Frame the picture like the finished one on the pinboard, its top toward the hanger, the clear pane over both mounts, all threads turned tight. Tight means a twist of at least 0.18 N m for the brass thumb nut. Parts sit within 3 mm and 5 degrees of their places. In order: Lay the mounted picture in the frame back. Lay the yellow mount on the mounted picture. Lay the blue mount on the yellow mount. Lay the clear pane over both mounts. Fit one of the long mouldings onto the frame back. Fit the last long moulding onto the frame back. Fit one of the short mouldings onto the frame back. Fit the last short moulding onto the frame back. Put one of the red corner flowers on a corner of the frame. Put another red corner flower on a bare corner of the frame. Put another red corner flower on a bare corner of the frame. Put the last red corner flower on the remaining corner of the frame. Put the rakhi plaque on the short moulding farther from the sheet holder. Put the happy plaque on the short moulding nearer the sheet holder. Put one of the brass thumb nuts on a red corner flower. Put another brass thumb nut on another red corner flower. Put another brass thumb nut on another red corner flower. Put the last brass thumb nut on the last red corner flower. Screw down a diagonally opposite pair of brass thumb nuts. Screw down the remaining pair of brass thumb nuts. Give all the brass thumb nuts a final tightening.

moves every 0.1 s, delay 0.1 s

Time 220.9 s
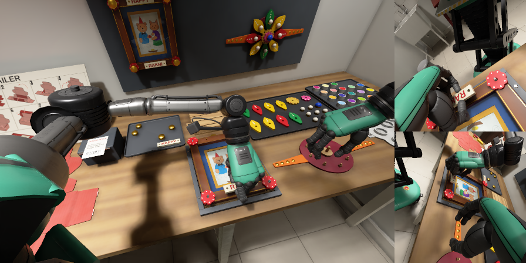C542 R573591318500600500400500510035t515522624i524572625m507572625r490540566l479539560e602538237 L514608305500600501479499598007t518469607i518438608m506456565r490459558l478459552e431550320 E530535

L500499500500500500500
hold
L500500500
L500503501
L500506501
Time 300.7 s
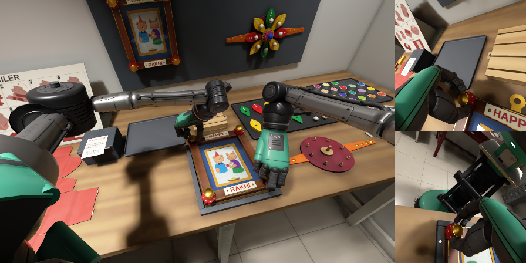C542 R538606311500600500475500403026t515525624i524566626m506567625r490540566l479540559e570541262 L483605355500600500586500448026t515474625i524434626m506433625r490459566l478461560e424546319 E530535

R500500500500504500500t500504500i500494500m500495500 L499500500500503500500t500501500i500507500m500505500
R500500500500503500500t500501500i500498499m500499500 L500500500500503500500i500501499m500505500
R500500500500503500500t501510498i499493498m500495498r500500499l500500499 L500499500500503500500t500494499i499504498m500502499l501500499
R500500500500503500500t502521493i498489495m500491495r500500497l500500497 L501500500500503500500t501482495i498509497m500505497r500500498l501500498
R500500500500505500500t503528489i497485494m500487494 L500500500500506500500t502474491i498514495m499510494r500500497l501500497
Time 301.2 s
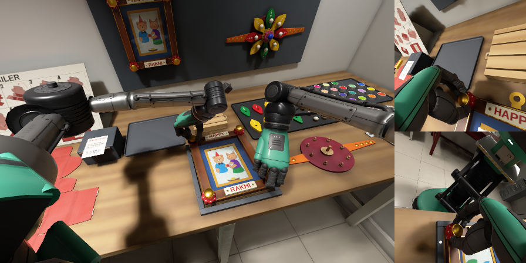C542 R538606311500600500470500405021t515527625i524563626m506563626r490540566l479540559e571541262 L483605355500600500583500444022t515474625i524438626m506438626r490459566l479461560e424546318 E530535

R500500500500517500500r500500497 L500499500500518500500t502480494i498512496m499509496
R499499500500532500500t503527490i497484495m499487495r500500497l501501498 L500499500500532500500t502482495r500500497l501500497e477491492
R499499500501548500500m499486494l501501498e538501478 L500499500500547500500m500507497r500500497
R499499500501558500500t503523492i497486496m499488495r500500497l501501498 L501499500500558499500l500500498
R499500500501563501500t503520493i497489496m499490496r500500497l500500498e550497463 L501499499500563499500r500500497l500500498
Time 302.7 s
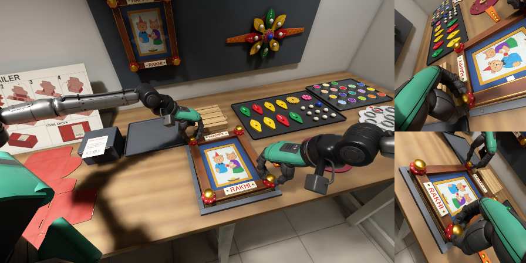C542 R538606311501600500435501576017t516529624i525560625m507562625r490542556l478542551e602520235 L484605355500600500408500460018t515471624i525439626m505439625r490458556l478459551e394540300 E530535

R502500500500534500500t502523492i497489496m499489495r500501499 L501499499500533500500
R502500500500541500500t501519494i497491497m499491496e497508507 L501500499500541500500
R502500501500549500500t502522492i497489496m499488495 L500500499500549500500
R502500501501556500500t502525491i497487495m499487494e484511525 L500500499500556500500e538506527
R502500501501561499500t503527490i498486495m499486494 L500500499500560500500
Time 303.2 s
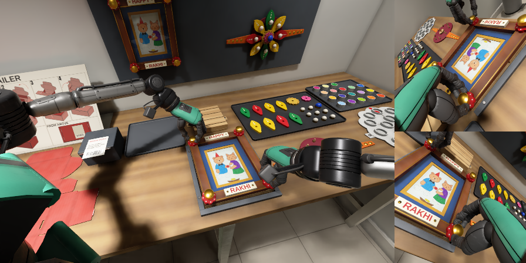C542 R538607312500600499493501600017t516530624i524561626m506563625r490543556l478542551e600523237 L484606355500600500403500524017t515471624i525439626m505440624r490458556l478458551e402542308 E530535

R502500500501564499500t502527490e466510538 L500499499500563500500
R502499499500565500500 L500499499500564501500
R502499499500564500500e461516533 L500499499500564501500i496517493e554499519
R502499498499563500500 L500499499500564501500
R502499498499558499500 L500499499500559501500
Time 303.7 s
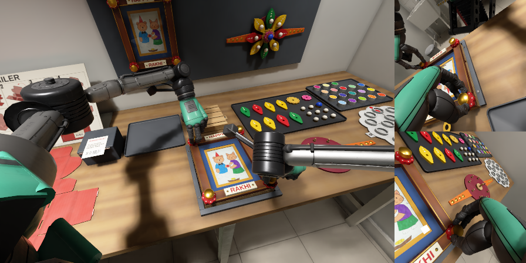C542 R538606311499600500584500554017t516529624i525560625m506562625r490543556l478542551e585529253 L483606354501600500473501596017t515471624i524439625m505440624r490458556l478458551e427544319 E530535

R501499497500551499500e473518516 L500499499501552501500e527495505
R501499497500535499500 L500499499501535501500
R500499498 L500499499501517501500
R500499499500504500500 Lt502479493i499515495m501507497r500499500
Lt501482494i499513495m501505498
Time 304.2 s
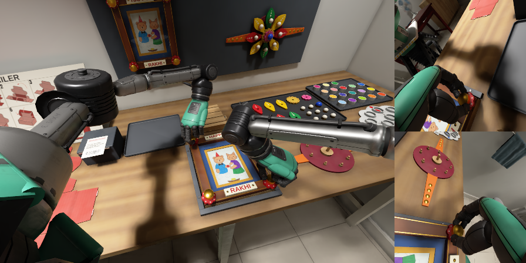C542 R538606311501600500599499485016t515529624i525560625m506562625r490543556l478542551e573537261 L483605354500600499544501590018t515472624i523438625m505440624r490458556l478458551e438542322 E530535

Rt502524491i497489496m500488495
Rt501517495i498493498m500492497 Lt501488497i498509498m500504499
R501499499500501500500t500504499i500498499m500498499 L500499500500501500500t501497500i499502500m500501500
Rt500499500i501500500m499500500 L500499499t501500500i500499500m499500500
Rt500499500i500501500m500501500 Lt501501500i500498500m500499500
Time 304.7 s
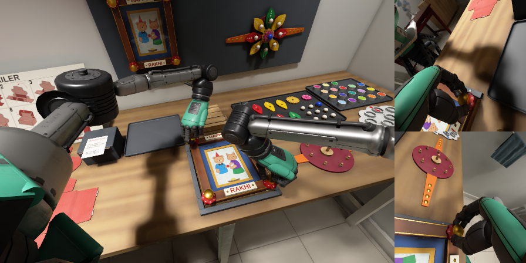C542 R539606311500600500599500484018t515529624i525560626m506563625r490543556l478542551e574537261 L483605354500600499545501589020t514473624i524438626m506439625r490457556l478458551e438542322 E530535

R500499500500495500500t500499500i500502500m500502500 L500500500500495500500t501501499i500498499m500498499
R500499500500482500500t500499500i500503500m500503500 L501500500500482500500t500502500i500497500m500497500
R500500500500467500500t500495500i500509500m500507500r500499502l500499501 L500500499500468500500t500506500i500492500m500492500r500501502l500501501
R500500500500454500500t500493500i499510500m500507500r500498506l500498504e524481486 L500500499500454500500i500492500m500492500r500501504l501503503e475502495
R500500500500445500500i499507500r500499504l500499503 L500500499500445500500t500502500r500502506l500501504
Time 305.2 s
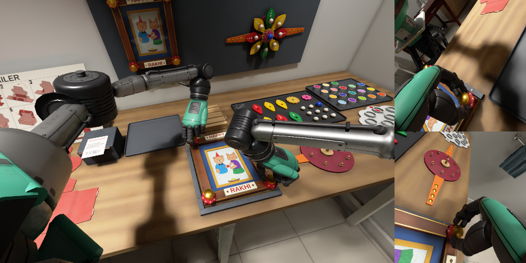C542 R539606311500600500600500506026t515525625i525565625m506567625r490542556l478541551e577535259 L484606354500600500525501597028t515476624i524434626m506434625r490457556l478458551e436543321 E530535

R500498500500441500500t500499500i499503500r500499503l501499505e533478475 L500499500500440500500r500501503l500501503
R499499499499440500500r500499505 L500499500500440499500r500502504l501501505
R499499499499440500500t500502500l501499504e536486466 L500499500501440499500r500502503e447496479
R499500500500440501500r500500504l500500502 L500499500501440499500r500501503l501500504
R500499500500440501500l500500502e530491464 L500499500500440499500r500500502l500500502
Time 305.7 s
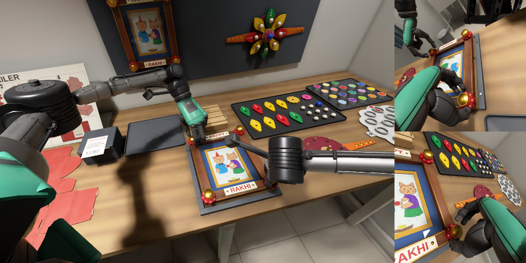C542 R539606311501600499541500591036t515521625i524572625m506572625r490540565l479539558e596525243 L484606354499600500426499567036t515479624i524428625m506429625r490460564l479461558e411543313 E530535

R500500499500443501500e520487471 L500499500500442499500
R500499500500452501500 L500499500500451499500r500500501
R500498501500460501500e500478492 L500498500501459499500
R501500501500465501500 L500501500501465500500
R501499502501469501500 L501500500501469500500
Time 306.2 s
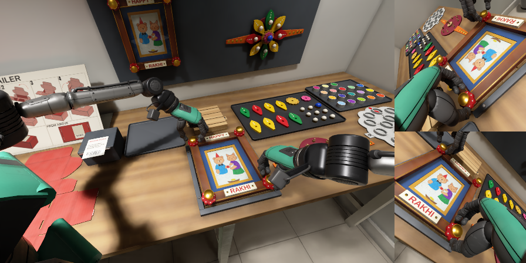C542 R538607311501600499458501591035t515521625i524572625m506572625r490540566l479539560e600517236 L484606354499600499401499487036t515479624i524428625m506429625r490460565l479461560e396540303 E530535

R500499502501472501500e508518496 L501499500500471499500
R500499501500470501500e515544494 L500499499500469500500
R501500499499466500500 L500499500500467500500
R501501499500461500500 L500501500500463501500
R500499500500457500500 L500499501500457500500
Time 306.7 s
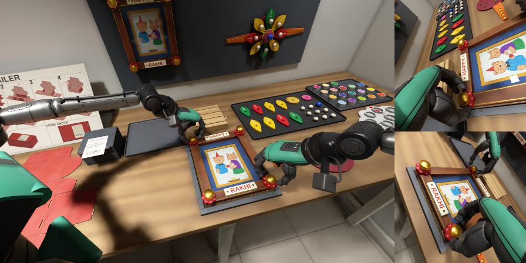C542 R538606311500600499421501562035t515521625i524572625m506572625r490540566l479539560e604529234 L484606354499600500418499443036t515479624i524428625m506429625r490460566l479461560e393539300 E530535

R499500499500452500500 L500500500500452500500
R499500499500446500500e475519531 L500499501501446500500e520502519
R500500499500442500500 L500499501501442500500
R500500500500440500500e459506540 L500499501501440501500
R500500500500440500500 L499500500500440501500
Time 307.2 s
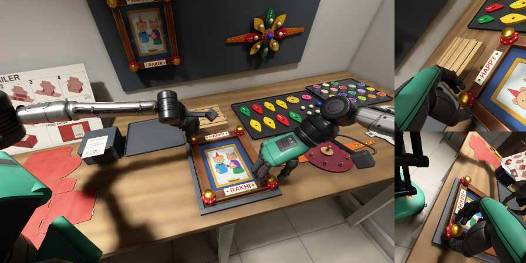C542 R538606311500600500402500482035t515521625i524572625m506572625r490540566l479539560e595541245 L484605355501600500488500401036t515479624i524428625m506428625r490460566l479461560e400541306 E530535

R500500500500441499500e452497535 L499500500500441501500e549507528
R501500500500444498500 L499500499499444501500
R501499500500450498500e460492522 L500499499499449501500
R501499500500461498500 L500500498499460501500
R502499500500478498500 L500500498499478501500
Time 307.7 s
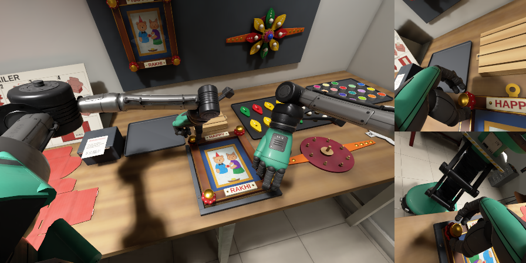C542 R538606311499600500466499406035t515521625i524572625m506572625r490540566l479539560e572541261 L483605355501600501580500440036t515479624i524428625m506428625r490460566l479461560e423546318 E530535

L500500499499492501500
R501500500500499499500
hold
Rt500502500i500498500m500498500 Lt500499500i500502500m501501500
R500500500501501500500t500506500i500495500m500495500 L500500500500501500500t500495500i500505500m501504500
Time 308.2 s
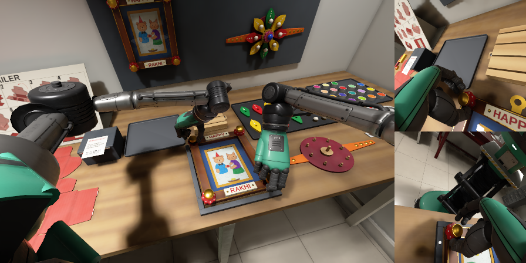C542 R538606311500600499478499403035t515521625i524572625m506572625r490540566l479539560e570541262 L483605355500600500587500450036t515479624i524428625m506428625r490460566l479461560e425546319 E530535

R499500500501502500500i500495500m500495500 L500500500501502500500i500505500
R499500500501503500500t500505500i500494500m500495500 L500500500501503500500t500496500i500505500m500504500
R500500499500503500500t500505500i500494500m500495500 L500500500500504500500t500496500i500505500m500504500
R500500499500503500500t500505500i500494500m500495500 Lt500496500i500505500m500504500
R500500499500503500500t500500499i500496500m500495500 L500499500500503500500t500501500i500505500m500504500
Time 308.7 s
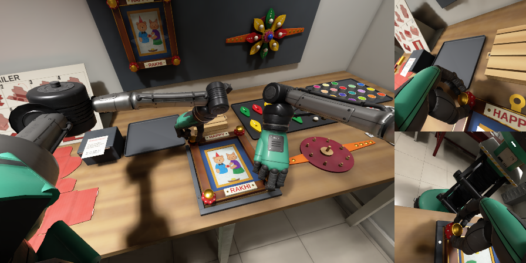C542 R538606311500600500474500403022t515528625i524565626m506565626r490540566l479539560e571541262 L483606355500600501585500447025t515474624i524435625m507434625r490460566l479461560e425546319 E530535

R500500500500503500500t501505499i499497499m500498499 L500499500500503500500i500506500m500504501
R500500500500503500500t502516495i498493497m500494497r500500498l500500498 L500500500500503500500i499501500m500504501
R500500500500503500500t503527491i498488496m500489495r500500497 L500500499500503500500t501490498i499505498m499503498
R500500500500504500500t503529489i498486495m500487494l501500497 L501500499500504500500t502479494i498510496m499507496r500499498l500500498
R499500500500515500500i498486495r500500497 L501500499500515500500t502474491i498513495m499509494r500500497l501500497
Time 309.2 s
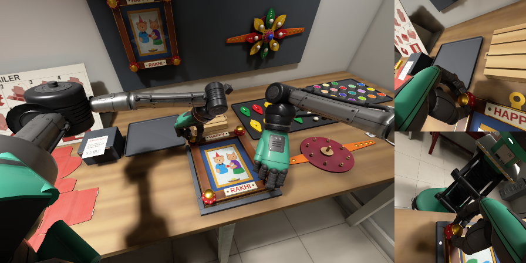C542 R538606311500600500469500405018t515529624i524562625m506563625r490540564l479539558e572541261 L483605355500600500582501443021t515474624i524438626m506438626r490460566l479461560e424546318 E530535

R499500500500529500500m499486494r500500497l501501498e520499489 L500499500500530500500t501481494i498511496m500507496
R500500499501545500500i497486495l501500498 L500499501500546500500m500507497r500500497l501499497e464489486
R499500500501557500500t503522492i497489496m499489495r500500497l500500498 L500499501500556499500t501482495r500500497
R499499500501563501500t504521493m500491496l500500498e550498464 L500499500500562499500t502480494m500508497l500500498
R499500500501564501500r500501497l500500498 L500499500500564500500t502477493i498512496m500509497r500500497l500500498
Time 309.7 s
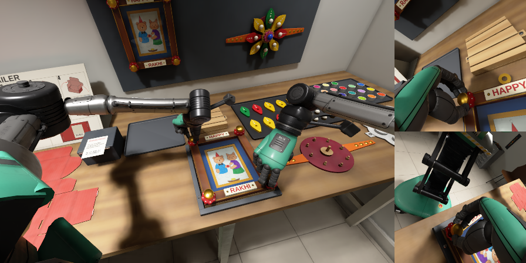C542 R538607311501600500416501445017t514530624i525562625m505562625r490540560l479540554e589541251 L484606355500600500529500404018t515471624i524439625m506438624r491460561l479460555e406542311 E530535

R499499500500561501500t504520494i498490497m500492497l500501498e540489461 L500499499500561500500t502475491i497514495m500510495l500500498
R500499501500557501500t504523492i498489496m500491496l500501498 L500499499500557499500t502474490m500511495r499499497l500499498
R500500501501552501500t504526491i497487496m500489496r499501498e522477472 L500499500500552499500i497515495l500499498
R499499501502547501500t504529489i497486495m500488495l500501499 L500499500500548499500
R499499501501543501500r499501499e501456491 L500499500500543499500
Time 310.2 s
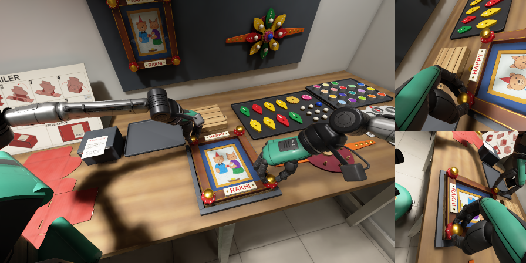C542 R538606311501600500405501531017t515530624i525562625m505562625r490541557l479541552e602535237 L484606355498600500442499419017t515470624i524438625m506438625r490459557l479460552e394540301 E530535

R499499501501536501500r500502499 L500499500500535499500t502475491i497515494r500498499l500499499
R499499502501529500500t505529489e482450507 L500499500500528499500e500499501
R499500501500524500500 L500499500500525499500t502478492i497513495m500510496
R499500501499523500500e484475508 L500499500500524500500t502482494i497510496m500507497r500499499
R499500501500524500500e498496501 L501499500500524500500
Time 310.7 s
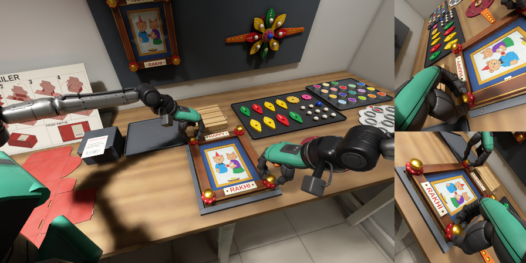C542 R538606311500600500438500579017t514530624i525561625m505562625r490543556l478542551e598513236 L484605354500600500407500464017t515470624i525439625m506438625r490458556l478459551e394539301 E530535

R499500501500525500500 L501499500500525500500
R500500501500535500500e512531499 L500499499500535500500t501481494i498512496e507501506
R500500502500548500500 L500500499500547500500t501478492i498513495m500509496
R501500502501558499500t508528489 L500500499500558501500t501481494i498512496m500508497
R501500502501563499500e476515533 L501499499500563501500t501482494i498511496m501507497e549505531
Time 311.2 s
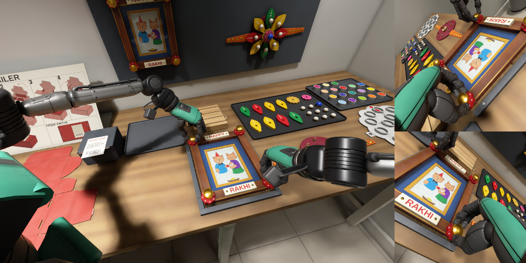C542 R538606311499600499488501599016t513530624i525561625m505562625r490543556l478542551e600520237 L484606354500600500402500519018t515471624i524439625m505438624r490457556l478459551e401541307 E530535

R501500502501565499500 L501499499500565500500t501479493i497512496m500508497
R501499502500566499500e461513539 L500499499499565500500t501476491i497513495m500509496
R501500501500565499500 L500500499499564501500t502473490i497515495m500510496
R500500501500564499500e459516531 L500499499500564501500e550497514
R500499500500560499500e463515525 L500499499501560501500
